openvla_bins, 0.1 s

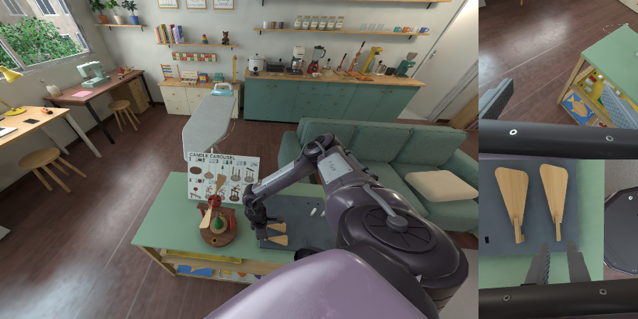R 122 352 759, 27 71 65, -5 68 -73, 20. L -419 485 244, -46 -8 88, 78 -51 36, 110. Base. Head -34 43. Camera 873, 1 -73 -69

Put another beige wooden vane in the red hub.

128 128 128 128 128 128 47 128 128 128 128 128 128 255 128 128 128 128 128
